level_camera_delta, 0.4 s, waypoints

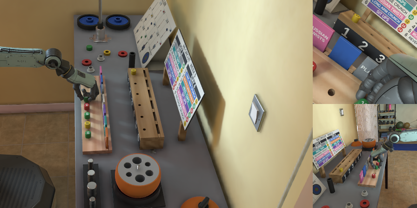R -220 1206 1486, 4 100 1, 99 -4 16, 18, tips 20 35 149, 31 73 150, 8 71 150, -13 48 79. Base. Camera 1254, 5 63 77, 100 -8 0

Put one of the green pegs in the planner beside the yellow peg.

R500495500500500500484t501515496i499494499m500495498r500500494 B500500500
